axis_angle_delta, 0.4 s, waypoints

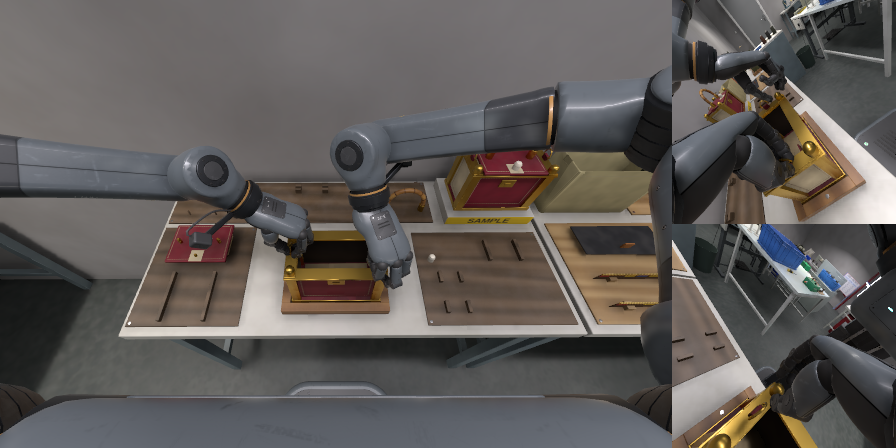R 353 -91 939, -1 1 -100, -91 -41 1, 24, tips 17 27 124, 25 68 125, 6 68 124, -13 40 67. L 393 87 927, 0 0 -100, 0 100 0, 0, tips 17 -37 123, 24 -52 124, 6 -53 124, -14 -43 56. Base. Head 0 55. Camera 121 0 1405, 57 0 -82, 0 -100 0

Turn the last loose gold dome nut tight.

right position: 0.0 0.1 -1.0; rotation: -0.02 -0.01 1.00 41.1; gripper: 2.5; thumb: 0.0 0.0 0.0; index: 0.0 0.1 0.0; middle: 0.0 0.0 0.0; ring: 0.0 0.0 0.0
left position: 0.1 0.1 -0.5; rotation: 0.17 0.40 0.90 0.3; thumb: 0.8 -3.7 -2.0; index: -0.2 2.2 -1.2; middle: 0.0 1.8 -1.0; ring: 0.0 0.0 0.0
head: 0.1 0.0
